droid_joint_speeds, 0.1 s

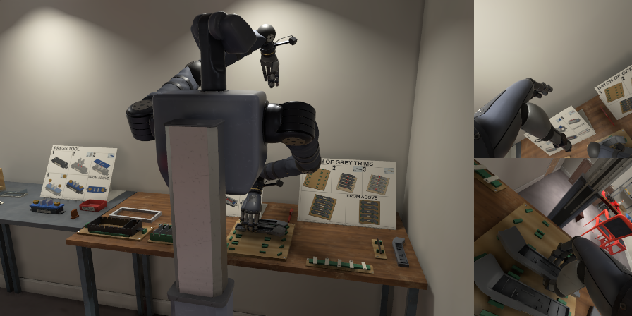R joints 58 7 -91 57 94 -92 -130, 424 -40 48, 0 0 -100, -100 1 0, 31, tips 14 24 124, 21 70 125, 5 70 125, -12 69 122, -27 68 109. L joints 112 -6 -70 52 64 -97 54, 614 -81 616, 0 0 -100, -100 0 0, 96, tips 15 12 123, 21 -106 124, 4 -106 125, -13 -107 122, -28 -104 102. Torso joints 841. Base. Camera -929 -317 705, 94 24 -25, 25 -97 -2

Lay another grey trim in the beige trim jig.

[-0.01, 0.01, 0.01, 0.00, 0.01, 0.00, -0.04, 0.83, 0.000, 0.000, 0.000, 0.000, 0.000, 0.000, 0.000, 0.000, 0.000, 0.000, 0.000, 0.000, 0.000, 0.000, 0.000, 0.00, 0.00, 0.00, 0.00, 0.00, 0.00, 0.00, 0.00, 0.000, 0.000, 0.000, 0.000, 0.000, 0.000, 0.000, 0.000, 0.000, 0.000, 0.000, 0.000, 0.000, 0.000, 0.000, 0.000, 0.000, 0.000, 0.00]
